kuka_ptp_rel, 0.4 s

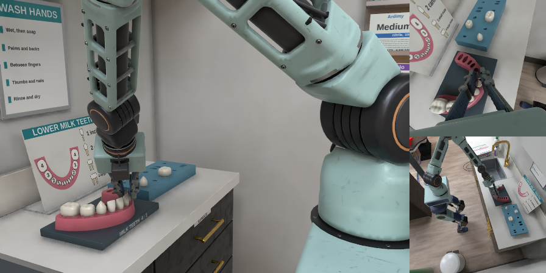R joints -46 49 -56 121 20 8 48, 535 -148 936, 34 -54 -77, -85 -53 0, 14. Torso joints 388. Base. Camera 47 504 1232, 40 -89 -21, -91 -41 -1

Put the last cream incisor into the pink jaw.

PTP_REL {A1 -0.13, A2 0.30, A3 0.11, A4 0.05, A5 0.19, A6 -0.26, A7 0.18}
GRIP(24.6)
